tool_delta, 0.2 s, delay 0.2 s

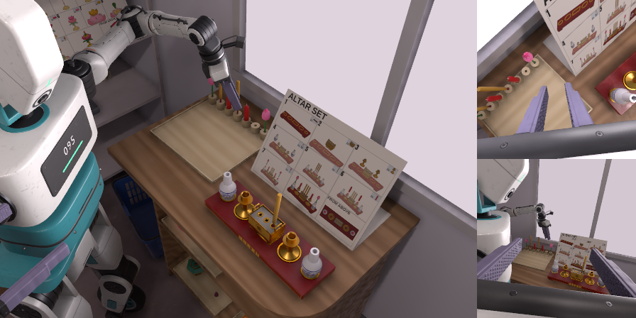R -339 609 422, 53 7 84, 84 4 -53, 128. L -4 847 1062, 34 94 4, 12 0 -99, 32. Camera 1089, 0 72 70, 100 0 0

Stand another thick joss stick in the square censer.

R500500500 L499395510506500483500
